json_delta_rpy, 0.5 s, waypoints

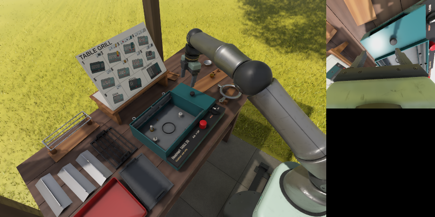R 676 -136 180, 5 14 -99, -92 38 1, 85. Base. Camera 262 461 775, 48 -46 -75, -75 -66 -7

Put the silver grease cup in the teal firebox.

{"arm": {"position": {"x": 22.3, "y": -54.6, "z": -17.9}, "rotation": {"roll": 2.9, "pitch": -1.4, "yaw": -7.1}}}
